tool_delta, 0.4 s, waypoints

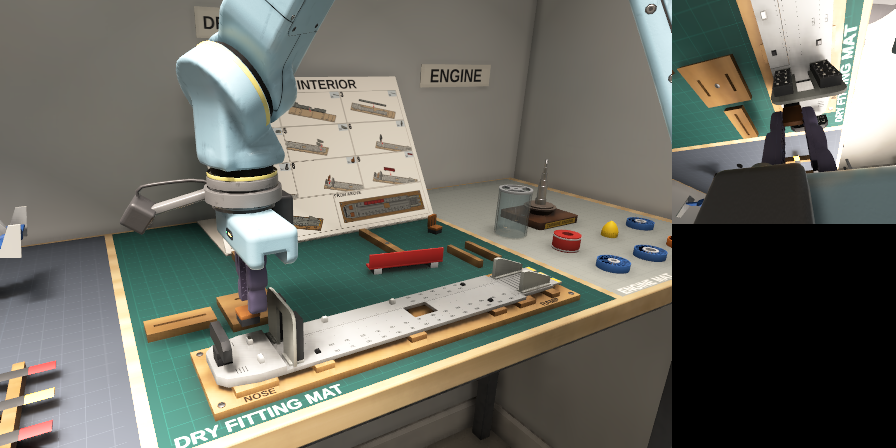R -84 210 415, 0 100 0, 47 0 -88, 18. Camera 287, 0 32 95, 100 -1 0

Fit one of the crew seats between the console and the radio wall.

R500500510500500500482
